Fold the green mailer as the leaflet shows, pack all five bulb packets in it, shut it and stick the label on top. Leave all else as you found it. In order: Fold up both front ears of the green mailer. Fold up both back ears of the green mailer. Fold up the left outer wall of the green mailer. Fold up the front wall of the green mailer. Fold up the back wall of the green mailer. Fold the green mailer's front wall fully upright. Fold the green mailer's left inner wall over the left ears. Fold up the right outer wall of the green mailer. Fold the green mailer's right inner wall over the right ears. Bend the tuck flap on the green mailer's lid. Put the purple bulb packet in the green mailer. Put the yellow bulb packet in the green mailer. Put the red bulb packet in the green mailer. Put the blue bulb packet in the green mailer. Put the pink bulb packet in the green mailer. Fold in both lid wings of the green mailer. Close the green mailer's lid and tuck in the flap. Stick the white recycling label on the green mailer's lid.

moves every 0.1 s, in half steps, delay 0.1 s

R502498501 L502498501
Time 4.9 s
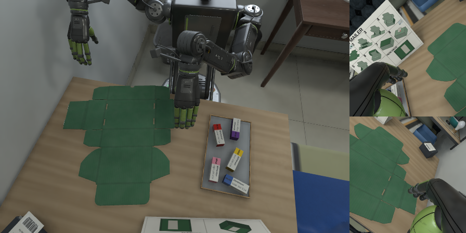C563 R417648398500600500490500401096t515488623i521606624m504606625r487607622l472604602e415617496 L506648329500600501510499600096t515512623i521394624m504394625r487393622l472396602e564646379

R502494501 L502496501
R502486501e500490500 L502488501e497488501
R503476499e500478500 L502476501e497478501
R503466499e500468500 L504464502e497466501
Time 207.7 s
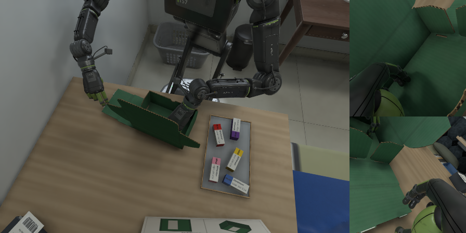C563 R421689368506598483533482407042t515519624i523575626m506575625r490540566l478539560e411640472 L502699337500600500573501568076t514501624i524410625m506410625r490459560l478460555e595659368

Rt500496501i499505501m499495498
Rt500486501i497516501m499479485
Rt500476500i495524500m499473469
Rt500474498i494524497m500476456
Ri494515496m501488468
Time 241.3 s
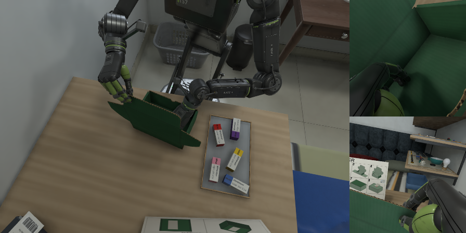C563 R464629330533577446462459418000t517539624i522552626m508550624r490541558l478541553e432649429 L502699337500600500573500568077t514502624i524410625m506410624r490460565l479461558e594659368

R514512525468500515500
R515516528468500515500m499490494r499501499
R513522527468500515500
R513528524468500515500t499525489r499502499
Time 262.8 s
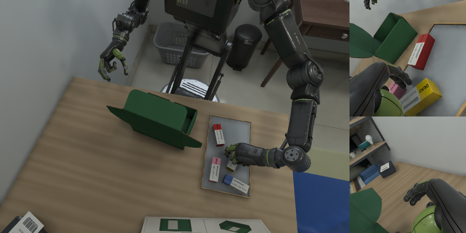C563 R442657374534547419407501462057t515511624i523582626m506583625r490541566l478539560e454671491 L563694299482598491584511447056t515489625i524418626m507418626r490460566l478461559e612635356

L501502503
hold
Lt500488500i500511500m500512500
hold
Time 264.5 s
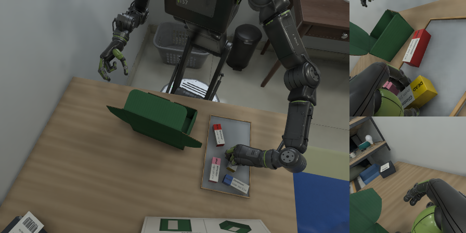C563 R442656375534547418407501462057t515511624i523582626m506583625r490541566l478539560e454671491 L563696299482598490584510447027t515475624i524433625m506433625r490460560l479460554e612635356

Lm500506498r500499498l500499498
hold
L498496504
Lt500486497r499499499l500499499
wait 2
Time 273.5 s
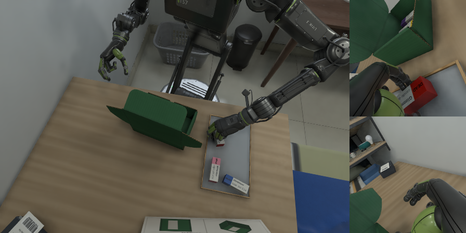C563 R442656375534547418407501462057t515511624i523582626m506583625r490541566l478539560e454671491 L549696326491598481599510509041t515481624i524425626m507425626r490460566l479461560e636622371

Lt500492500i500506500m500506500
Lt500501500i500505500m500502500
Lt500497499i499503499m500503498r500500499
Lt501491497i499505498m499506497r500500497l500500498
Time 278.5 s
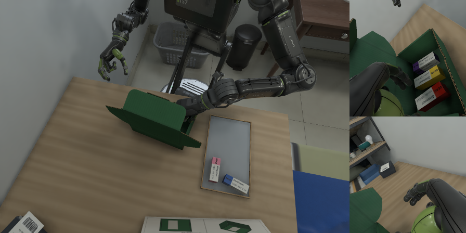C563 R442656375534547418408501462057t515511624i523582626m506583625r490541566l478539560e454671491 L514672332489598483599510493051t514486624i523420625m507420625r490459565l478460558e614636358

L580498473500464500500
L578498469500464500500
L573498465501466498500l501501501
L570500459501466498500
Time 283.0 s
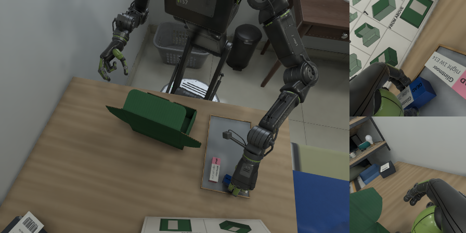C563 R442656375534547418407501462057t515511624i523582626m506583625r490541566l478539560e454671491 L560696276511598483548510587027t515475624i524433625m506433625r491460560l479461554e616640362

Lr500499497l500499498
hold
hold
Lr499499499l500499499
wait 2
L499454502r500499499l500499500
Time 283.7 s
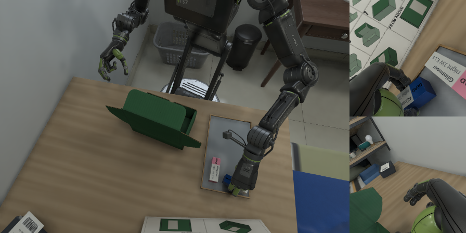C563 R442656375534547418407501462057t515511624i523582626m506583625r490541566l478539560e454671491 L560696276511598483548510587027t515475624i524433625m506433625r490458557l478459551e616640362

L500414504
L494406517498502499500
L485426535500504500500
L474450561500508500500
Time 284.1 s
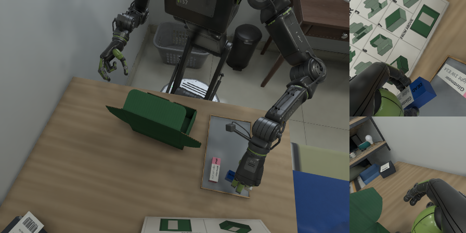C563 R442656375534547418407501462057t515511624i523582626m506583625r490541566l478539560e454671491 L559679279511598483549510587027t515475624i524433625m506433625r490457556l478458551e620634361

L466468581500512500500
L459480596500514500500
L455486600500514500500
L454488602502514501500
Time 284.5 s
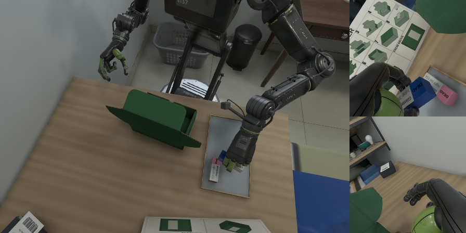C563 R442656375534547418408501462057t515511624i523582626m506583625r490541566l478539560e454671491 L552674295509598481556511582027t515475624i524433625m506433625r490457556l478458551e625632364

L455488600503514499500e510498507
L451490594501516498500e497506501
L444490586500516500500e484520496
L434492574502514501500e464536491
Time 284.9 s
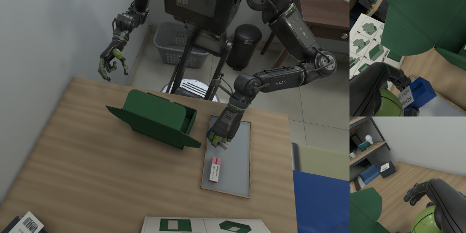C563 R442656375534547418407501462057t515511624i523582626m506583625r490541566l478539560e454671491 L541672315507598480565510575027t515475624i524433625m506433625r490457556l478458551e627632366

L427494562502514501500e447544485
L416496548500514500500e430548479
L409498540500514500500
L407498534500514500500
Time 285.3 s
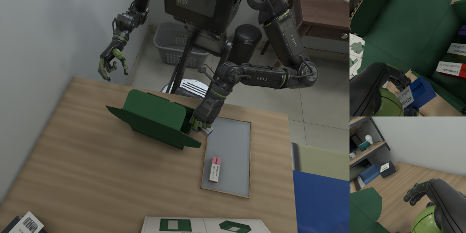C563 R442656375534547418407501462057t515511624i523582626m506583625r490541566l478539560e454671491 L522672328505598480573510568027t515475624i524433625m506433625r490457556l478458551e612644362

L405500533500514500500
L406500532500514500500
L406498532500514500500
L406498532500514500500
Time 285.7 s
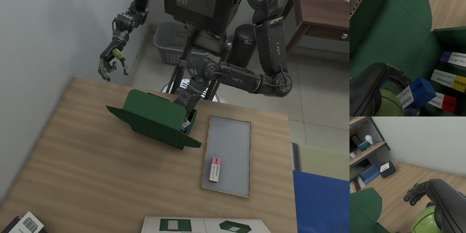C563 R442657375534547418407501462057t515511624i523582626m506583625r490541566l478539560e454671491 L501672335503598480580510560027t515475624i524433625m506433625r490457556l478458551e592651358

L411504532500512500500
L427518522499510502500
L449534513499508502500t500487497i499507498m500506499
L474550503
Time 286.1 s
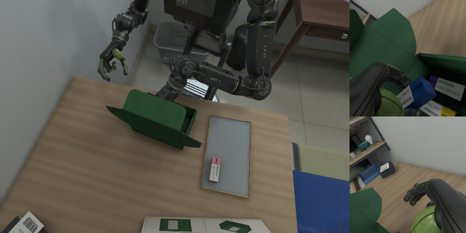C563 R442657375534547418407501462057t515511624i523582626m506583625r490541566l478539560e454671491 L485676339502598480584510553027t515475624i524433625m506433625r490457556l478458551e578654359

L490558497e505512513
L500550496
L504536497t501490498i499505499m500505499
L504518502t500497500i500502500m500502500
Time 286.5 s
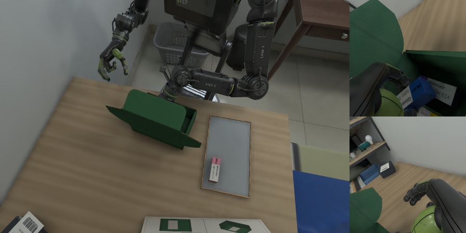C563 R442657375534547418407501462057t515511624i523582626m506583625r490541566l478539560e454671491 L484687338501598480584510553027t515475624i524433625m507433626r490457556l478458551e579656362

Lt500501500i500499500m500499500
L502498501t500503500i500497500m500497500
Lt500503500i500496500m500496500
hold
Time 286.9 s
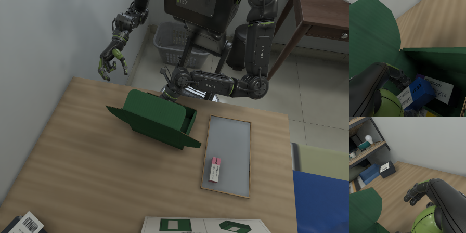C563 R442657375534547418407501462057t515511624i523582626m506583625r490541566l478539560e454671491 L484688338501598480584510553033t514478624i524430625m507430626r490457556l478458551e579657362

Li500497500m500496500r500501502l500501502
Lr500501504
Li500498500m500498499r500503505l501502506
Lr500501506l500501503
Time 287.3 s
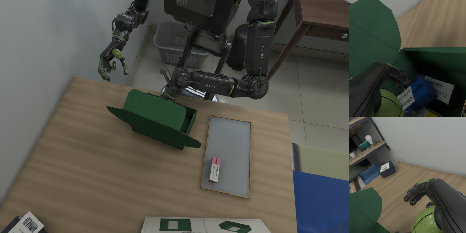C563 R442657375534547418407501462057t515511624i523582626m506583625r490541566l478539560e454671491 L484688338501598480584510553037t514479624i524428625m507426626r490459559l478459553e579657362

hold
Lr500499503l501501503
Lt501500500r500500502
Lr500500502l501501503
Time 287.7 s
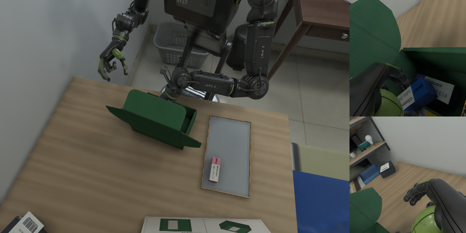C563 R442657375534547418407501462057t515511624i523582626m506583625r490541566l478539560e454671491 L484688338501598480584510553038t514480624i524427625m507426625r490459565l479461558e579657362

hold
Ll500500501
hold
hold
L504498502
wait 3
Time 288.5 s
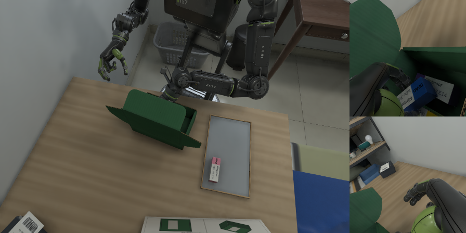C563 R442657375534547418407501462057t515511624i523582626m506583625r490541566l478539560e454671491 L484688338501598480584510553038t515480624i524427625m507426625r490459566l479461559e579657362

L502466501t500501500i500499500
L505434503t500507500i500493500m500494500
L521424502500504500500
L543434499500508500500
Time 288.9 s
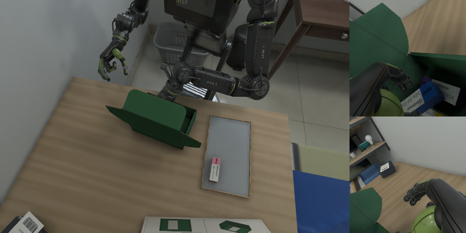C563 R442657375534547418407501462057t515511624i523582626m506583625r490541566l478539560e454671491 L485679339501598479584510553045t515483624i524423625m507423625r490459566l479461559e578655360

L572458486500516500500
L596482474500522500500
L608496467501526498500
L611500466501528498500
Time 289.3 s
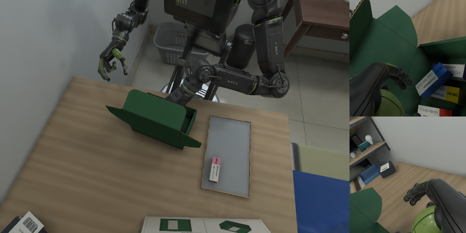C563 R442657375534547418408501462057t515511624i523582626m506583625r490541566l478539560e454671491 L501672335499598479590510541051t515486624i524420625m507420625r490459566l479461559e593649357

L609498465502526501500
L608498467502526501500
L608498467500526500500
L605498463500526500500
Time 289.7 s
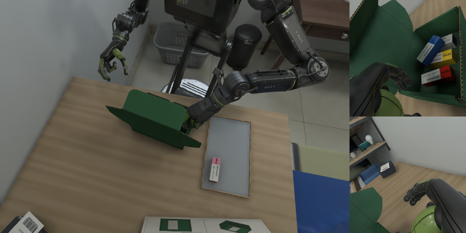C563 R442656375534547418408501462057t515511624i523582626m506583625r490541566l478539560e454671491 L524672327495598480597510522051t515486624i524420625m507420625r490459566l479461559e620634361

L595500458500526500500
L579504448500526500500t500501500i500499500m499499500
L554508435501526498500
L530512426501524498500t500502500i500498500m500498500
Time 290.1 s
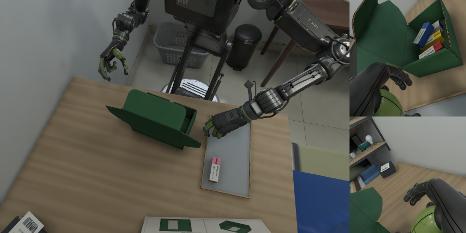C563 R442656375534547418408500462057t515511624i523582626m506583625r490541566l478539560e454671491 L544673317491598481599510504052t515487624i524420625m506420625r490459566l479461559e633619366

L508516417500524500500
L493520407500524500500t500502500i500498500m500498500
L485520405500524500500
L483520409498522499500
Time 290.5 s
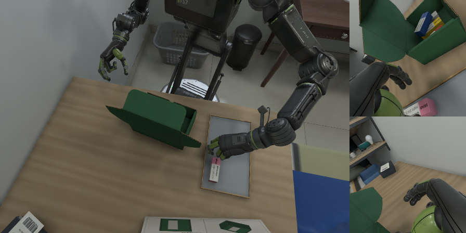C563 R442656375534547418407501462057t515511624i523582626m506583625r490541566l478539560e454671491 L545677298487598484598511486056t515489624i524418625m506418625r490459566l479461559e622628359

L488512443498514499500
hold
hold
L503498504
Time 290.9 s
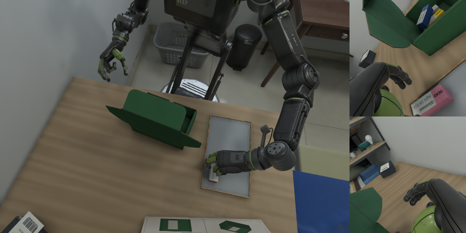C563 R442656375534547418407501462057t515511624i523582626m506583625r490541566l478539560e454671491 L543679288486598486597511478057t515489624i524417625m506417625r490459566l479461559e608631352

L502498501498500499500
hold
L497502501
L496532504500502500500
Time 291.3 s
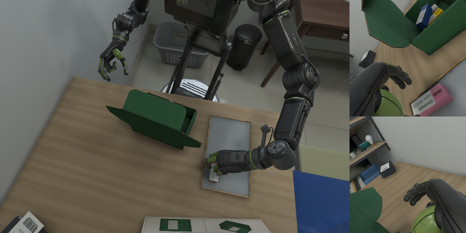C563 R442657374534547419407501462057t515511624i523582626m506583625r490541566l478539560e454671491 L543680288486598485597510478057t515489624i524417625m506417625r490459566l479461559e607631351

L495566506500504500500e481520502
L495576506
L496562503
L498534504
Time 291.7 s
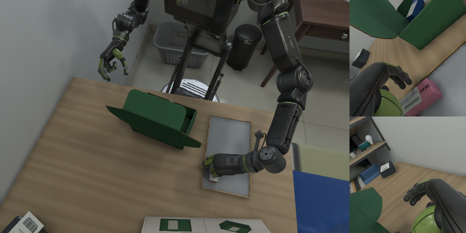C563 R442657375534547419407501462057t515511624i523582626m506583625r490541566l478539560e454671491 L542694289486598486596511476057t515489624i524417625m506417625r490459566l479461559e603636352

L501510503
hold
Lt500495500i500505500m500505500
L499496502t500487500i500512500m500512500
Li500512500m500512500
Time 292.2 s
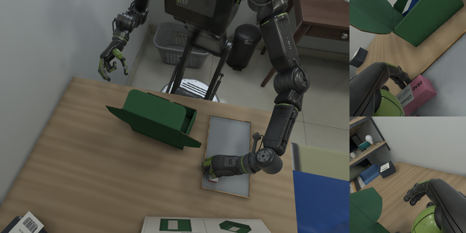C563 R442656375534547418407501462057t515511624i523582626m506583625r490541566l478539560e454671491 L542696289486598485596511476052t515487624i524420625m506420625r490459566l479461559e603637352

Lt500489500i500512500m500512500
Lt500492500i500505500m500505500
Lt500498500i500505500m500505500
Li499501499m500501499
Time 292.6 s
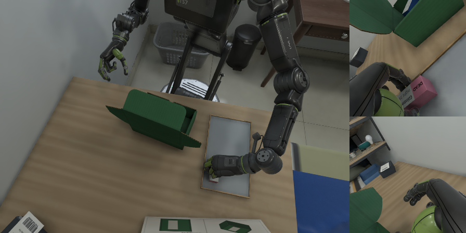C563 R442656375534547418407501462057t515511624i523582626m506583625r490541566l478539560e454671491 L542696289486598485596510476030t515476625i524431626m506431625r490459566l479461559e603637352

Lt501493498i499504499m500504499r500500498l500500498
Lt501487497i499505499m500505498r500500497l501500497
Lt501486496i499506499
Lt501486497i499508499m500507498r500500497l501499497
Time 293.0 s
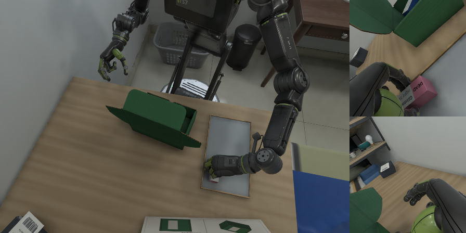C563 R442656375534547418407501462057t515511624i523582626m506583625r490541566l478539560e454671491 L542696289486598485596510476028t515475624i523432625m506432625r490459564l479461558e603637352

Li499508498m500508498r500500497
Ll500500498
Lr500500497l500500498
hold
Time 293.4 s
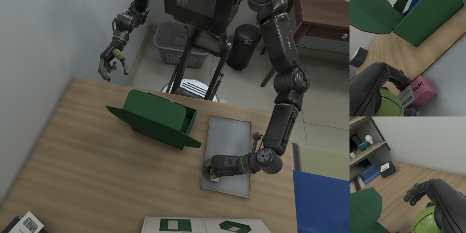C563 R442656375534547418407501462057t515511624i523582626m506583625r490541566l478539560e454671491 L542696289486598485596510476027t515475624i523433625m506433625r490460561l479460555e603637352

Lt501485496r500499497l500499498
hold
hold
L499496502r500499498l500499499
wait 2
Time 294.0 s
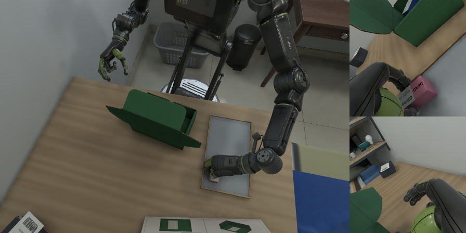C563 R442656375534547418407501462057t515511624i523582626m506583625r490541566l478539560e454671491 L542696289486598485596510476027t515475624i523433625m506433625r490458557l478459552e603637352

Lr499499499l500499499
hold
L498478504
L498438504
L499412511
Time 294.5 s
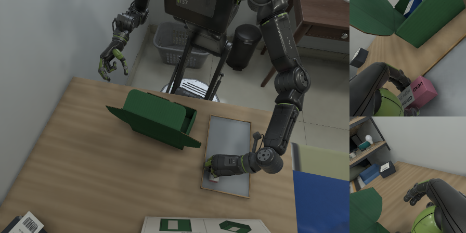C563 R442657375534547419407501462057t515511624i523582626m506583625r490541566l478539560e454671491 L542693289486598485596510476027t515475624i523433625m506433625r490457556l478458551e603636352

L499414529501494498500
L497434552501486498500
L494456580500476500500e582470536
L490472600500470500500
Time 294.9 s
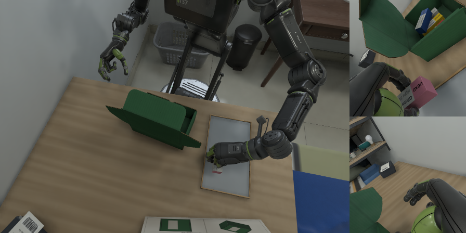C563 R442656375534547418408501462057t515511624i523582626m506583625r490541566l478539560e454671491 L541677296488598484598509483027t515475624i523433625m506433625r490457556l478458551e613631354

L486480609502468501500
L473484605501468503500
L459488596502468501500
L444490582502470501500
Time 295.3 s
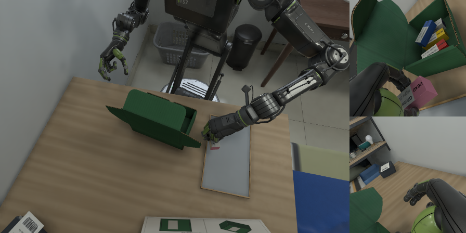C563 R442656375534547418408500462057t515511624i523582626m506583625r490541566l478539560e454671491 L537673317492598481599509507027t515475624i523433625m506433625r490457556l478458551e629623363

L430492566502470501500
L417498555502468501500
L410498547499468502500
L406498545499468502500
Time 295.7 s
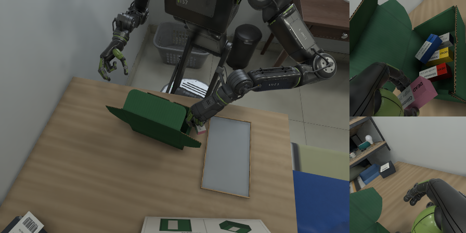C563 R442656375534547418407501462057t515511624i523582626m506583625r490541566l478539560e454671491 L522672331496598481595510529027t515475624i523433625m506433625r490457556l478458551e623630361

L404498544500468500500
L413506540500470500500
L430522528500478500500
L454540515498486499500
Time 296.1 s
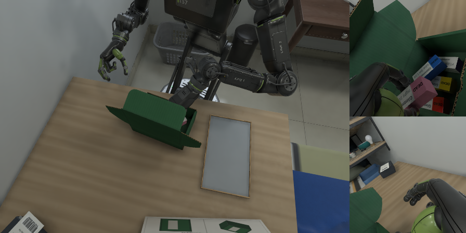C563 R442657375534547418407501462057t515511624i523582626m506583625r490541566l478539560e454671491 L501675340500598480586510551027t515475624i523433625m506433625r490457556l478458551e596650359

L479556503
L495558497499498502500
L502548496
L502528501t500492498i500504499m500504498
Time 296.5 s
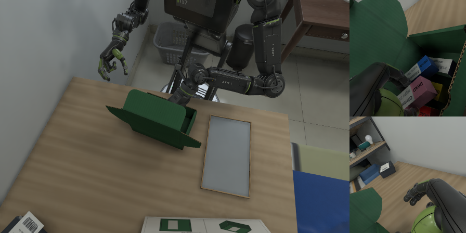C563 R442657375534547418407501462057t515511624i523582626m506583625r490541566l478539560e454671491 L498685340501598480584510553027t515475624i523433625m506433625r490457556l478458551e593654362

L502512501t500499500i500501500m500501500
Lt500502500i500498500m500498500
Lt500503500i500496500m500496500
Lt500504500i500495500m500495500
